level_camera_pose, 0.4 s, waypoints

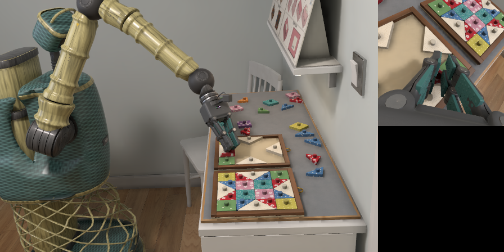R 81 565 1236, 33 73 -60, -88 0 -48, 11. Base. Camera 629, -3 37 93, 100 9 0
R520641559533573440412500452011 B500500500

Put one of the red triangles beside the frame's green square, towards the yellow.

R520644559533573440412500452000
